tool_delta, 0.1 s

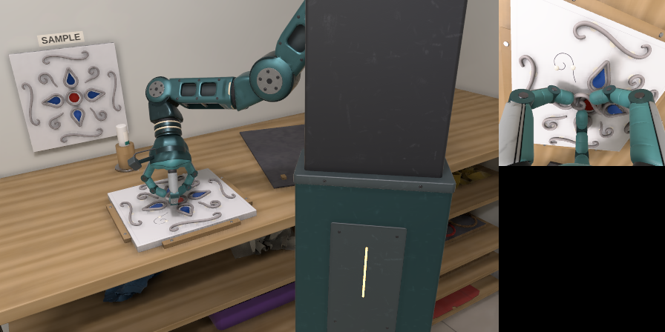R -202 497 939, -7 100 4, -25 -5 97, 27, tips 0 -22 136, 19 11 136, -18 11 136. Base. Camera 538, -2 41 91, 100 4 0

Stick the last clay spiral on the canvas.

R524466505506492535485t500502499i497496497m503497498 B500500500
